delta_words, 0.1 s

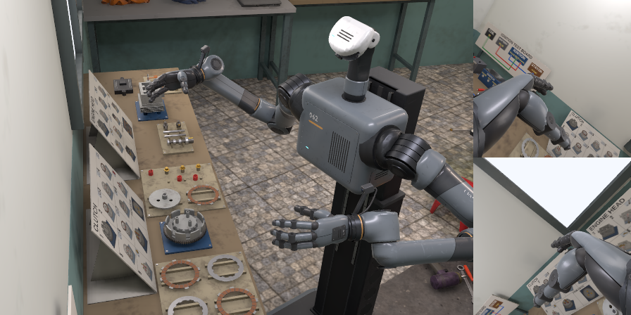R -190 751 1499, -14 6 -99, -98 10 14, 96, tips 17 -13 122, 29 106 123, 6 107 125, -18 107 121. L 152 794 943, -86 16 49, 51 19 84, 96, tips 17 13 122, 29 -106 123, 6 -107 125, -18 -107 121. Base. Camera 1154, 2 55 83, 100 -4 0

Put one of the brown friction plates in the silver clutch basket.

R right 0 L right 0 B500500433
